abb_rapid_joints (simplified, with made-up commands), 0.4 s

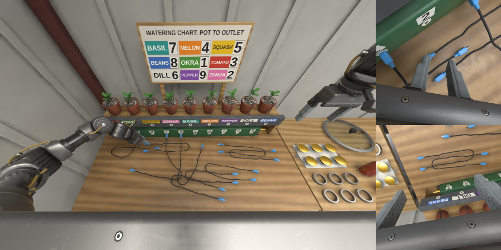R joints -24 132 17 115 -61 28 137, 428 -466 441, 0 0 -100, 0 100 0, 110. L joints 41 44 -56 90 -58 -25 -115, 546 277 94, 30 -30 -91, -72 -70 -1, 27. Torso joints 914. Base. Head 0 52. Camera 126 0 783, 62 0 -79, 0 -100 0
T_ROB_R: MoveAbsJ [-24.4,131.8,17.0,114.5,-60.8,28.1,137.4], v10, fine, tool0;
T_ROB_R: g_MoveTo 110.0;
T_ROB_L: MoveAbsJ [41.4,44.2,-56.2,89.9,-58.2,-24.8,-115.0], v10, fine, tool0;
T_ROB_L: g_MoveTo 26.6;
Set_torso [914.3];
Set_base [0.0,0.0,0.0];
Set_head [-0.1,51.9];

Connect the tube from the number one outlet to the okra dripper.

T_ROB_R: MoveAbsJ [-24.4,131.8,17.0,114.6,-60.8,28.1,137.5], v10, fine, tool0;
T_ROB_L: MoveAbsJ [51.1,37.0,-65.1,80.3,-67.9,-12.9,-142.0], v150, fine, tool0;
Set_base [0.1,0.0,0.0];
